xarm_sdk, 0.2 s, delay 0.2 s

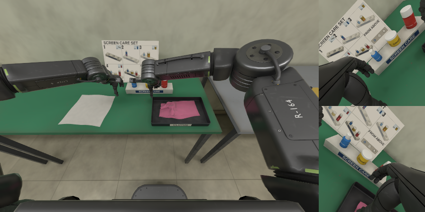R 575 37 152, 1 0 -100, 100 -8 1, 63, tips 13 1 105, 20 77 106, 5 78 105, -8 34 56, -18 33 50. L 588 222 152, 1 0 -100, -100 8 -1, 64, tips 13 -1 105, 20 -78 106, 5 -77 105, -8 -34 55, -18 -33 50. Base. Head 0 49. Camera 133 1 535, 66 0 -75, 0 -100 0
right.set_servo_cartesian([575.0, 37.1, 151.8, 179.7, 0.0, 85.5])
right.set_gripper_position(669)
right.move_thumb(12.6, 1.3, 104.6)
right.move_index(19.9, 77.0, 105.5)
right.move_middle(5.5, 77.6, 105.4)
right.move_ring(-8.3, 34.2, 55.9)
right.move_little(-18.0, 32.9, 50.0)
left.set_servo_cartesian([588.4, 222.4, 151.7, -179.4, 0.1, -94.6])
left.set_gripper_position(671)
left.move_thumb(12.6, -1.3, 104.8)
left.move_index(20.1, -77.6, 105.7)
left.move_middle(5.5, -77.4, 105.1)
left.move_ring(-8.3, -33.8, 55.2)
left.move_little(-17.6, -32.7, 49.7)
base.move(0.0, 0.0, 0.0)
head.move(0.0, 48.6)

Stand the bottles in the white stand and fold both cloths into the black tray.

right.set_servo_cartesian([574.9, 35.6, 151.7, 179.7, -0.1, 85.5])
right.set_gripper_position(666)
right.move_thumb(12.7, 1.4, 104.7)
right.move_index(19.9, 77.2, 105.5)
right.move_middle(5.4, 77.2, 105.4)
right.move_ring(-8.3, 34.2, 56.0)
right.move_little(-17.9, 32.9, 49.9)
left.set_servo_cartesian([588.4, 220.8, 152.0, -179.4, 0.3, -94.6])
left.move_thumb(12.7, -1.4, 104.8)
left.move_index(20.1, -77.8, 105.7)
left.move_middle(5.4, -77.9, 105.1)
left.move_ring(-8.4, -33.8, 55.3)
left.move_little(-17.3, -32.7, 49.8)
base.move(0.0, 45.3, 0.0)
